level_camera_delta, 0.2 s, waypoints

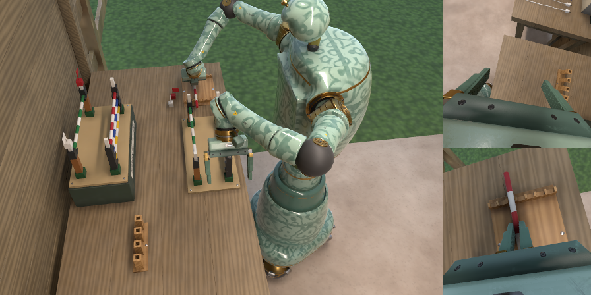R -133 1156 1480, -7 86 50, 99 0 13, 11. L 24 894 697, 6 87 -50, -99 -1 -13, 110. Base. Camera 1188, 0 74 67, 100 0 0

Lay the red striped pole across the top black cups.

R509433474500500499496 L500500500500499500500 B500500500
